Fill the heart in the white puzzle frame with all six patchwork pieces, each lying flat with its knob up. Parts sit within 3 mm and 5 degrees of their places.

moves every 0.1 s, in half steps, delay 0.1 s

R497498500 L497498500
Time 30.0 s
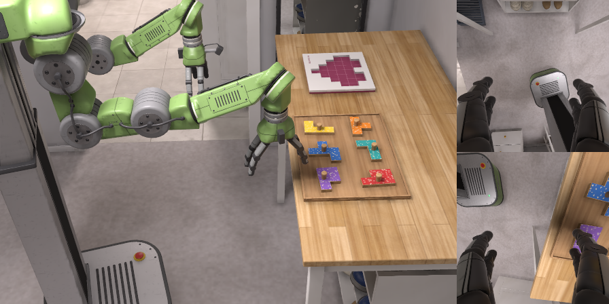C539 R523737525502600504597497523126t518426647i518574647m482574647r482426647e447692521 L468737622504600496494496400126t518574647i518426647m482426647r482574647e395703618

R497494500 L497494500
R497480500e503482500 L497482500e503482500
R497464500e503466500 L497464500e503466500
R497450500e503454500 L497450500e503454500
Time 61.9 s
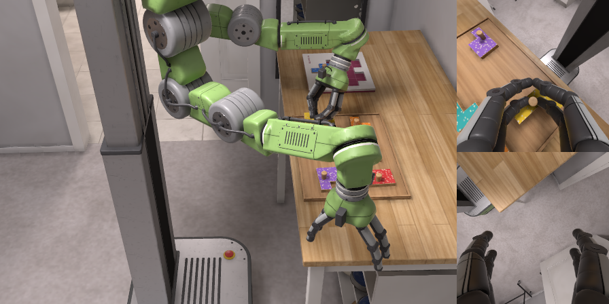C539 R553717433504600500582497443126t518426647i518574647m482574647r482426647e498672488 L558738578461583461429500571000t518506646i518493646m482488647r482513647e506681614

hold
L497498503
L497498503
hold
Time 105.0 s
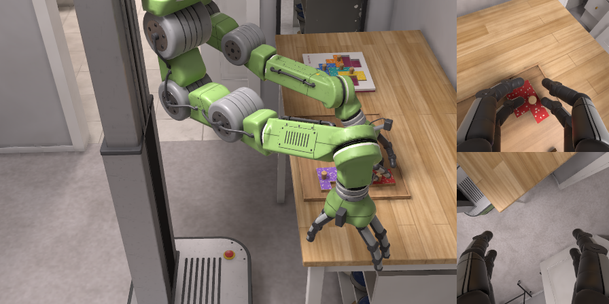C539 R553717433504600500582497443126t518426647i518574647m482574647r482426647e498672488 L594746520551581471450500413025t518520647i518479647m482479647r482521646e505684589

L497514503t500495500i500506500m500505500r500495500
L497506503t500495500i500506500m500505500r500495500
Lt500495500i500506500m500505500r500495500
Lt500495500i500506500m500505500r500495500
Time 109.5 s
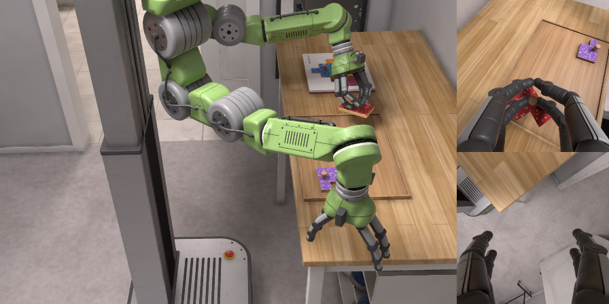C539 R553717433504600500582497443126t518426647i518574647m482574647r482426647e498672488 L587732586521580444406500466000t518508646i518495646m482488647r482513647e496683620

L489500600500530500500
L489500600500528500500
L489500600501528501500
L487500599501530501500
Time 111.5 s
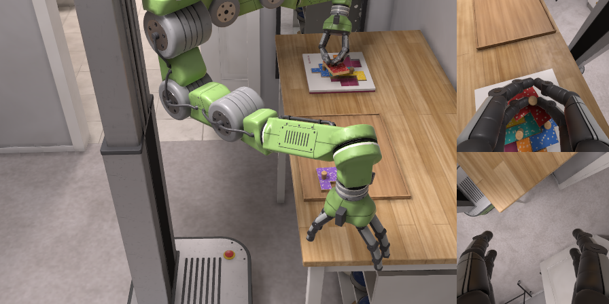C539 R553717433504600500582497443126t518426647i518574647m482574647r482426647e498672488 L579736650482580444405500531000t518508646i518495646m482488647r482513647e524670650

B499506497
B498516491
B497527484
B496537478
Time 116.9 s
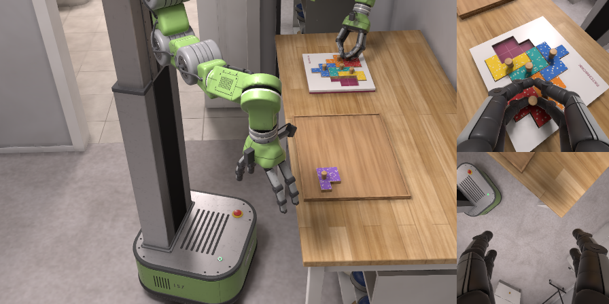C539 R514717477504600499564497423126t518426647i518574647m482574647r482426647e477671545 L598747679466580451418500557000t518508646i518495646m482488647r482513647e545681693

hold
L497498500t500499499i500502499m500505498r500495498
Lt500504500i500495500m500500499r500500499
Lt500510500i500488500m500495500r500505500
Lt500511501i500487501m500493500r500506500
Lm500493500r500506500
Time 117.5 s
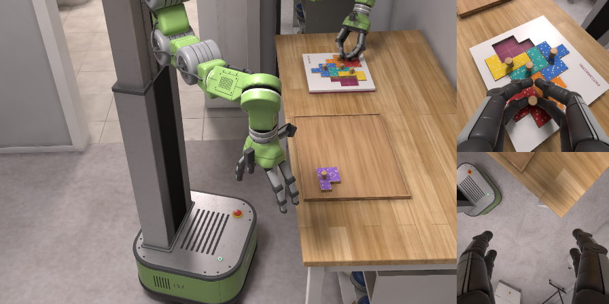C539 R514717477504600499564497423126t518426647i518574647m482574647r482426647e477671545 L598747679466580451418500557010t518514646i518488646m482485646r482515646e545681693

Lm500496500
Lt500501500
hold
L497490500i500499500
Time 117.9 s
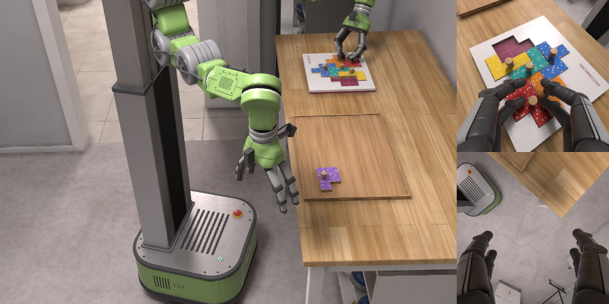C539 R514717477504600499564497423126t518426647i518574647m482574647r482426647e477671545 L598747679466580451418500557022t518519647i518481647m482480646r482520646e545681693

L497474500
L499464501r500499500
L496466501
L496476501
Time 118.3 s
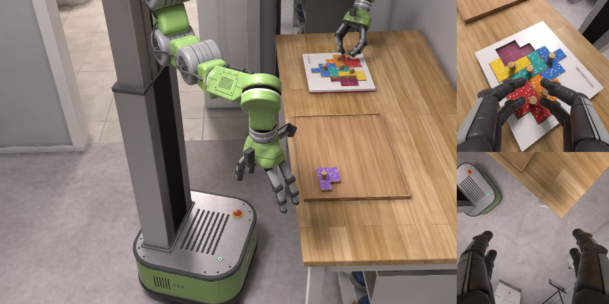C539 R514717477504600499564497423126t518426647i518574647m482574647r482426647e477671545 L598741679467581451417500556023t518519647i518481647m482480646r482520646e544677693

L497488500
hold
L499498501
L499498501
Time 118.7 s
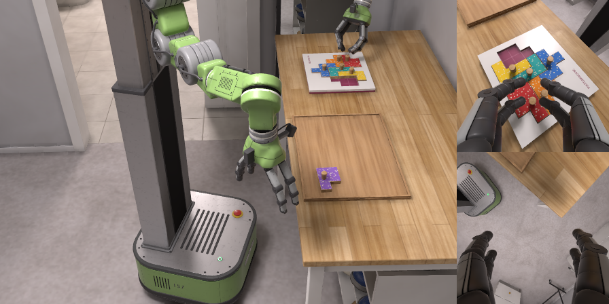C539 R514717477504600499564497423126t518426647i518574647m482574647r482426647e477671545 L598740679466580451417500557023t518519647i518481647m482480646r482519646e544676693

L494492489500496500500t500505500i500495500m500495500r500506500
L488482467500490500500t500507500i500493500m500493500r500507500
L480478442500484500500
L473480418500478500500
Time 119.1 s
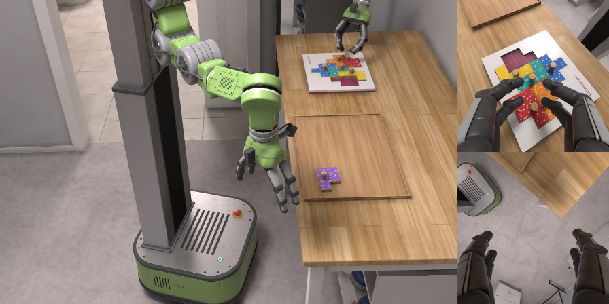C539 R514717478504600499564497423126t518426647i518574647m482574647r482426647e476671545 L596737672470581449414500551034t518525647i518475647m482475646r482525646e539676690

L472484405500472500500
L472488402499472501500
L472492402499472501500
L473496403497472500500
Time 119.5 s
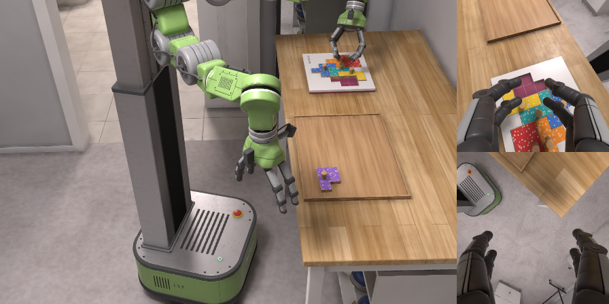C539 R514717477504600499564497423126t518426647i518574647m482574647r482426647e477671545 L590734651481581445405500532036t518526647i518474647m482473646r482526646e525680681

L472498405497472500500
L470498403497472500500
L470498403497472500500
L470498403499472501500
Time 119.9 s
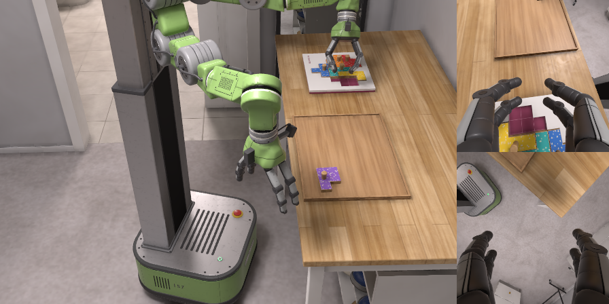C539 R514717477504600499564497423126t518426647i518574647m482574647r482426647e477671545 L584734629494581442401500511037t518526647i518474647m482473646r482526646e512684676

L473498403499472501500
L473498403499472499500
L472498405499472499500
L472500405499472499500
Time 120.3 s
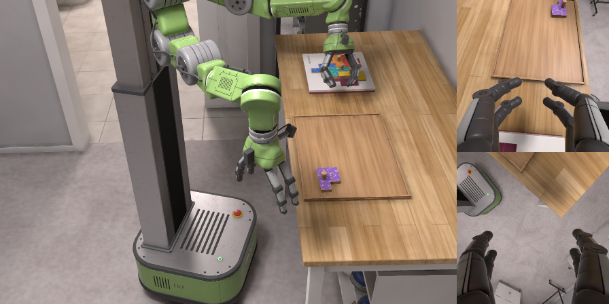C539 R514717477504600499564497423126t518426647i518574647m482574647r482426647e477671545 L579734608506581442401500490037t518526647i518474647m482473646r482526646e503686672

L472500405499472499500
L470500403497472500500
L472498402497472500500
L473500403499472499500
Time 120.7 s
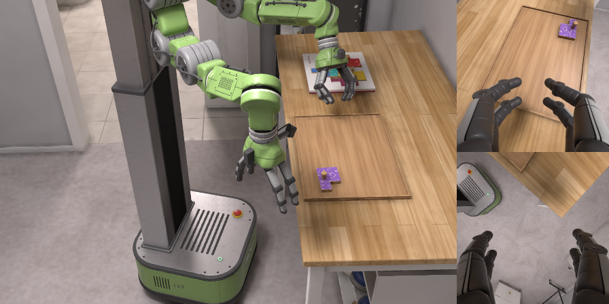C539 R514717477504600499564497423126t518426647i518574647m482574647r482426647e477671545 L573734587518581444405500469037t518526647i518474647m482473646r482526646e500686668

L473500403499472499500
L472500402500472500500
L472500402500472500500
L472500402499472499500
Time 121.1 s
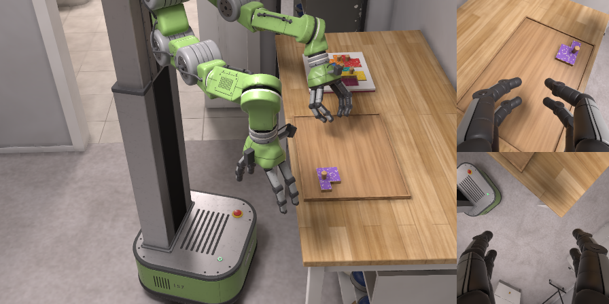C539 R514717477504600499564497423126t518426647i518574647m482574647r482426647e477672545 L568734565529581449413500450037t518526647i518474647m482473646r482526646e501685658

L472500402499472499500
L472500402500472500500
L473500403500472500500
L473502403499472499500
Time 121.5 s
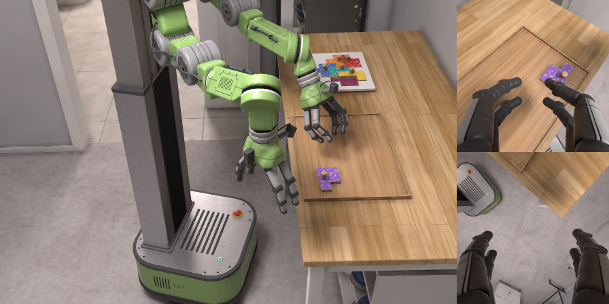C539 R514717477504600499564497423126t518426647i518574647m482574647r482426647e477672545 L563735546538581456424500435037t518526647i518474647m482473646r482526646e503683645

L474502411499474499500
L477502428500478500500
L482502447500484500500
L488504464499488499500
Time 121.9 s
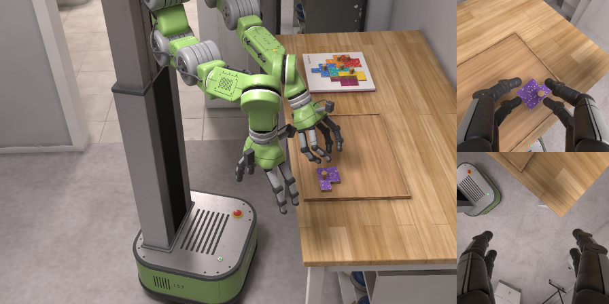C539 R514717477504600499564497423126t518426647i518574647m482574647r482426647e477672545 L557736527546581464438500422037t518526647i518474647m482473646r482526646e504675623

L493506482
L497508494500498500500
L499508501
L500506503
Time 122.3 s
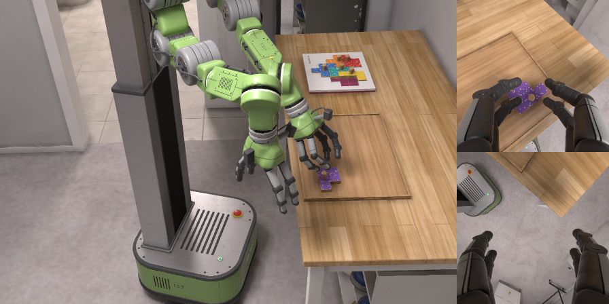C539 R514717477504600499564497423126t518426647i518574647m482574647r482426647e477672545 L557738524547581465440500420037t518526647i518474647m482473646r482526646e504674619

hold
hold
hold
hold
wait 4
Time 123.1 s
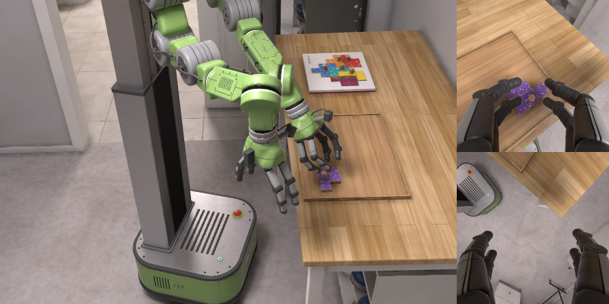C539 R514717477504600499564497423126t518426647i518574647m482574647r482426647e477671545 L557739524547581465440500420037t518526647i518474647m482473646r482526646e504674619

L500498506
hold
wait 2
L501514501t500494500i500506500m500505500r500496500
L506528500499498499500
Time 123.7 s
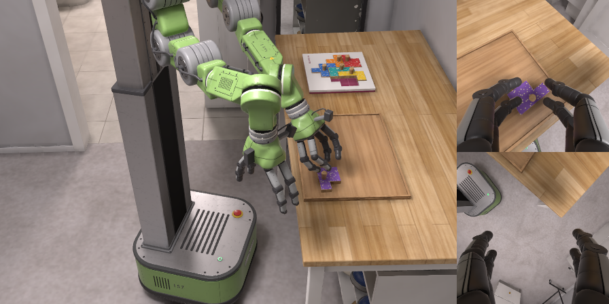C539 R514717477504600499564497423126t518426647i518574647m482574647r482426647e477671545 L557739524547581465440500420036t518526647i518474647m482473646r482526646e504674618

L504534501i500506500r500496500
L503530503t500494500i500506500m500505500r500496500
L500522503t500495500i500506500m500505500r500496500
L500514503t500494500i500506500m500505500r500496500
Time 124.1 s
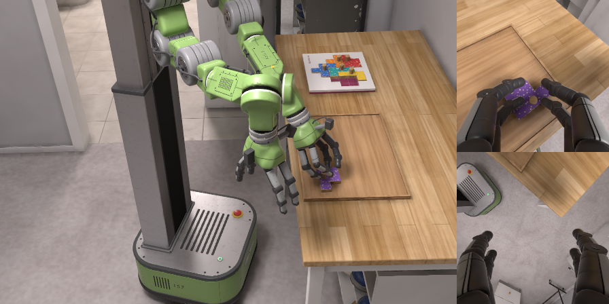C539 R514717477504600499564497423126t518426647i518574647m482574647r482426647e477671545 L558746524548581465441500419021t518518647i518481647m482479646r482521646e505676617

Lt500494500i500506500m500505500r500496500
Lt500495500i500506500m500505500r500496500
Lt500495499i500506499m500505500r500496500
Lt500495500i500506499m500505500r500496500
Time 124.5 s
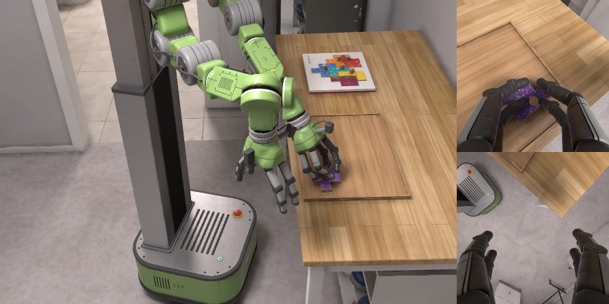C539 R514717477504600499564497423126t518426647i518574647m482574647r482426647e477671545 L559748524548581465441500419009t518512647i518487647m482484647r482517646e505676617

Lt500495500i500506500m500505500r500496500
Lt500496500i500505500m500501500r500501500
Lt500498499i500503499m500504499r500496499
Lt500490495i500514492m500516493r500484493
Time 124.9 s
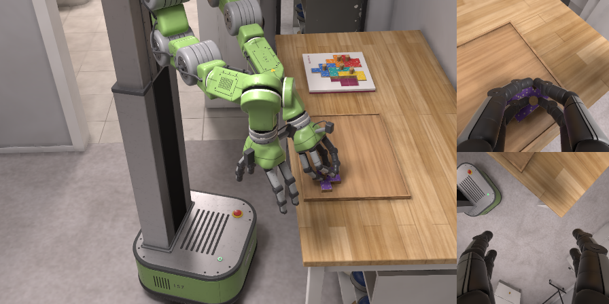C539 R514717477504600499564497423126t518426647i518574647m482574647r482426647e477671545 L559748524548581465441500419000t518507647i518493647m482488647r482516647e505677617

Lt500488493i500518490m500520490r500479491
Lt500495497i500507496m500509496r500490496
Lt500507501i500492501m500504498r500496499
hold
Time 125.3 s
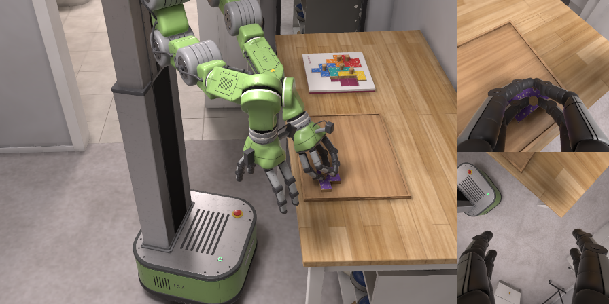C539 R514717477504600499564497423126t518426647i518574647m482574647r482426647e477671545 L559748524548581465441500419000t518506646i518495646m482489646r482513646e505677617

hold
hold
hold
hold
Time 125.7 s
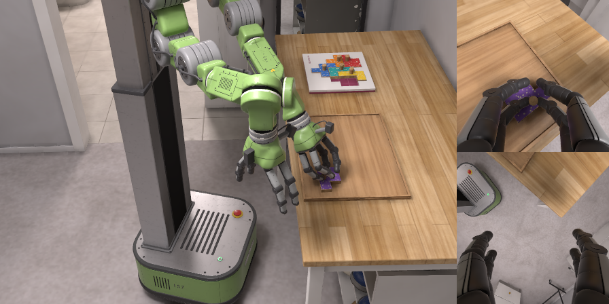C539 R514717477504600499564497423126t518426647i518574647m482574647r482426647e477671545 L559748524548581465441500419010t518513647i518487647m482488646r482514646e505677617

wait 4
L497490503
L497480503
L499468504
L499460504
L499458504
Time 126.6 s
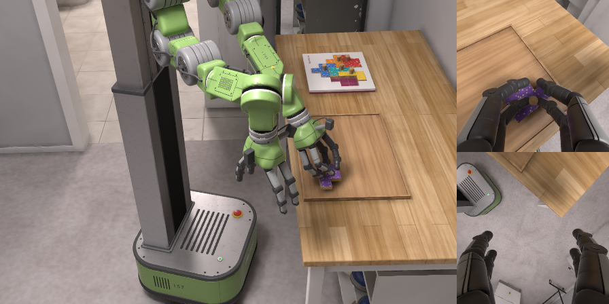C539 R514717477504600499564497423126t518426647i518574647m482574647r482426647e477671545 L558744524548581465441500419010t518513647i518487647m482488646r482514646e505676618

L499464504
L499478501
L499490501
hold
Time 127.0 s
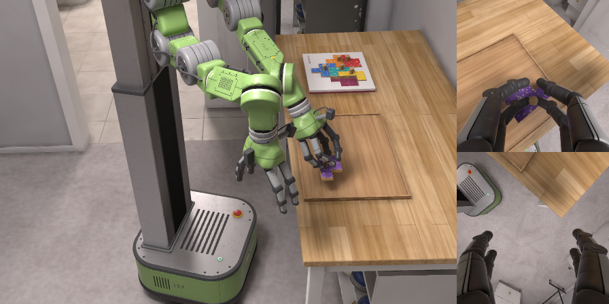C539 R514717477504600499564497423126t518426647i518574647m482574647r482426647e477671545 L558737524548581465441500419010t518513647i518487647m482488646r482514646e504674618

hold
L505490526500508500500
L512480555500518500500e501530561
L519480582500526500500e500542589
